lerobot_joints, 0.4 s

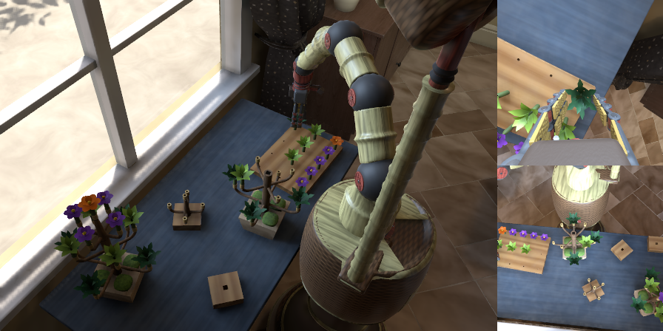R joints 44 46 26 69 0 39 -72, 519 -472 90, -1 1 -100, 47 -88 -1, 56. Torso joints 252. Base. Camera -83 839 1390, 36 -56 -75, -82 -56 3
{"j1.pos": 44.1, "j2.pos": 46.0, "j3.pos": 26.3, "j4.pos": 68.9, "j5.pos": 0.1, "j6.pos": 39.2, "j7.pos": -72.1, "grip.pos": 43, "t1.pos": 251.9, "forward.pos": 0.0, "left.pos": 0.0, "turn_left.pos": 0.0}

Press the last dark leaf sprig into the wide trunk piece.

{"j1.pos": 44.3, "j2.pos": 45.0, "j3.pos": 26.3, "j4.pos": 69.6, "j5.pos": 0.7, "j6.pos": 39.3, "j7.pos": -72.7, "grip.pos": 39, "t1.pos": 251.8, "forward.pos": 0.0, "left.pos": 0.0, "turn_left.pos": 0.0}
